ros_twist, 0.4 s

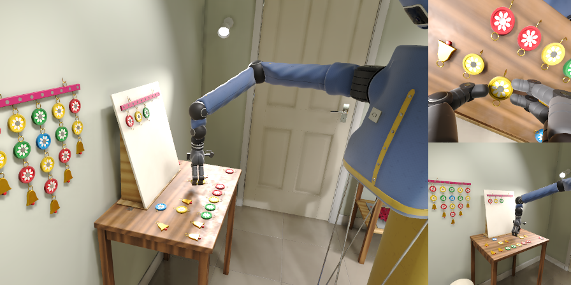R 734 -442 44, 1 1 -100, -13 99 1, 39, tips 0 -31 159, 15 30 160, -15 31 160. Base. Camera 770 806 720, -9 -93 -35, -100 7 6

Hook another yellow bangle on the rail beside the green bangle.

twist: {linear: {x: 0.040, y: -0.036, z: 0.277}, angular: {x: -0.14, y: -0.43, z: -0.07}}
gripper: {position: 0.024}
thumb: {thumb_x: 0.000, thumb_y: 0.005, thumb_z: -0.002}
index: {index_x: 0.000, index_y: -0.003, index_z: -0.001}
middle: {middle_x: 0.000, middle_y: -0.003, middle_z: -0.001}
cmd_vel: {linear: {x: 0.000, y: 0.000}, angular: {z: 0.000}}
